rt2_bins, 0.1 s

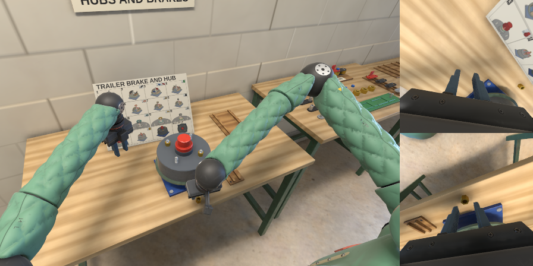R 514 238 50, 30 -2 -95, 8 100 1, 35. L 761 467 121, 0 0 -100, 53 -85 0, 29. Base. Camera 99 456 757, 68 -33 -66, -39 -92 6

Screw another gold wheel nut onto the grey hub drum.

0 128 128 128 128 128 133 175 128 128 128 128 128 128 187 128 128 128
